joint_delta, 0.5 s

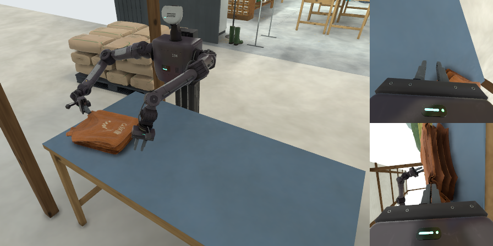R joints 32 76 -69 65 14 76 -22, 497 -417 74, 42 89 -15, -7 -13 -99, 2. L joints 103 14 -125 57 -47 30 0, 685 92 101, 20 -28 -94, 55 -77 34, 25. Torso joints 680. Base. Camera 1504 756 962, -74 -36 -57, -43 90 -1

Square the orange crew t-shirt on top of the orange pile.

R472468563463517549532498 L500500500499500500500500 B500500500
